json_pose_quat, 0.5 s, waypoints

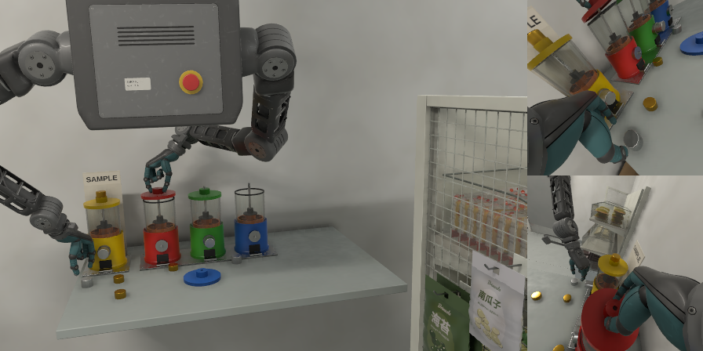R 497 80 250, -26 4 -96, 18 98 0, 17, tips 16 25 124, 15 68 125, 7 45 63, -10 43 56. L 336 300 55, -1 0 -100, -91 42 1, 29, tips 16 -16 124, 15 -77 126, 6 -43 74, -10 -40 66. Base. Camera -1067 -79 572, 97 -12 -19, -13 -99 -3
{"right": {"position": [0.497, 0.080, 0.250], "rotation": [0.133, -0.088, -0.987, -0.010], "gripper": 0.017, "thumb": [0.016, 0.025, 0.124], "index": [0.015, 0.068, 0.125], "middle": [0.007, 0.045, 0.063], "ring": [-0.010, 0.043, 0.056]}, "left": {"position": [0.336, 0.300, 0.055], "rotation": [0.004, 0.539, -0.842, -0.003], "gripper": 0.029, "thumb": [0.016, -0.016, 0.124], "index": [0.015, -0.077, 0.126], "middle": [0.006, -0.043, 0.074], "ring": [-0.010, -0.040, 0.066]}, "base": [0.000, 0.000, 0.000]}

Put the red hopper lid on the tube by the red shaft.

{"right": {"position": [0.497, 0.080, 0.238], "gripper": 0.002, "thumb": [0.017, 0.044, 0.118], "index": [0.018, 0.050, 0.119], "middle": [0.007, 0.044, 0.063]}, "left": {"rotation": [0.003, 0.539, -0.842, -0.002], "thumb": [0.015, -0.016, 0.124], "middle": [0.006, -0.044, 0.074], "ring": [-0.010, -0.040, 0.065]}}
